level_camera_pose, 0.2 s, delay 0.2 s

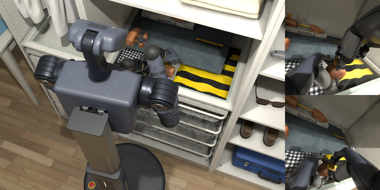R 69 1392 991, -1 100 1, 79 0 62, 19, tips 14 29 124, 24 64 125, 6 64 125, -10 43 56, -22 42 51. L 70 1446 990, 77 56 -30, -37 1 -93, 46, tips 17 -16 124, 24 -77 125, 7 -78 125, -10 -43 56, -22 -42 51. Base. Camera 2424, -3 86 50, 100 4 0
R517848498499600501579500562019t500500500i500500500m500500500r500500500l500500500 L517861497577556470463501407046t500500500i500500500m500500500r500500500l500500500 B500500500

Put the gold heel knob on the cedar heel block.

R517848498499600500571501570024t500497500i500503500m500503500r500499500l501500500 L517863497577556469463500407031t502462488i497520495m499520495r500501500l501500500
